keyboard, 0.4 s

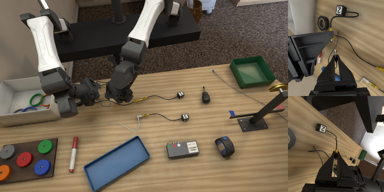R -226 643 446, 57 72 39, 61 -69 39, 10. L -176 644 396, -51 80 -30, 67 60 44, 10. Camera 1532, -3 85 52, 100 3 0

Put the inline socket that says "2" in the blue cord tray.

R> a1 f3 s3 k1 q1 x5 L> a7 r1 w9 e2 j1 x5
